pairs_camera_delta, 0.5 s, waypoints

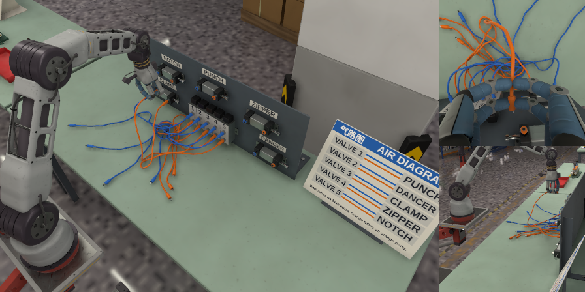R -267 -200 1342, 8 63 77, -68 -53 50, 0, tips 19 -7 130, 18 9 131, -18 11 131, -18 -11 131. Base. Camera 1089, -2 -67 -74

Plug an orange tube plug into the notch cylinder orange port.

position x=+24 y=-29 z=+45 rotation rx=+0.4 ry=-4.0 rz=-4.3 thumb thumb_x=+0 thumb_y=+14 thumb_z=-10 index index_x=+0 index_y=-22 index_z=-17 middle middle_x=+0 middle_y=-24 middle_z=-17 ring ring_x=+0 ring_y=+25 ring_z=-18 | base forward=+0 left=+0 turn_left=+0.0
